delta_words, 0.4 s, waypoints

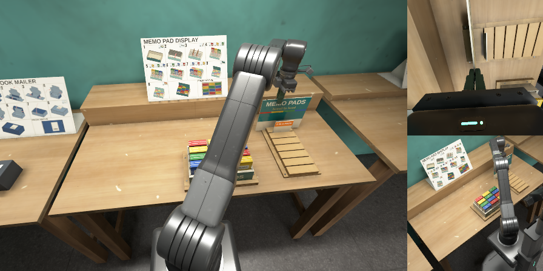R 347 506 750, -1 100 0, 11 0 -99, 2. Base. Head -6 44. Camera 698, 0 70 72, 100 0 0

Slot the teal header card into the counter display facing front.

R left 3 up 25 near 1 tipaway 0 close 2 B500500500 E500500
